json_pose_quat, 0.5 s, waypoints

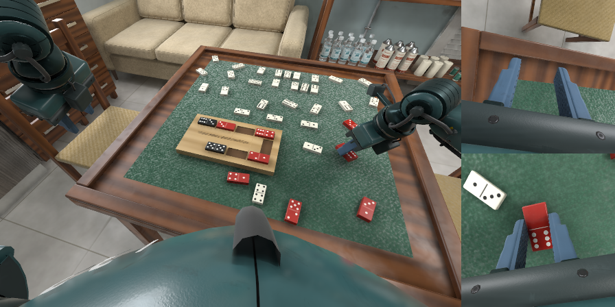R 485 -268 37, 30 15 -94, 45 -89 0, 26. L 405 344 165, 27 31 -91, 95 -23 20, 41. Base. Head 5 50. Camera 106 6 444, 64 6 -77, 9 -100 0
{"right": {"position": [0.485, -0.268, 0.037], "rotation": [0.040, -0.959, -0.226, -0.168], "gripper": 0.026}, "left": {"position": [0.405, 0.344, 0.165], "rotation": [0.036, -0.756, -0.620, -0.207], "gripper": 0.041}, "base": [0.000, 0.000, 0.000], "head": [0.087, 0.877]}

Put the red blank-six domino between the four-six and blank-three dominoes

{"right": {"position": [0.508, -0.179, 0.075], "rotation": [0.053, -0.910, -0.375, -0.170], "gripper": 0.016}, "head": [0.084, 0.874]}
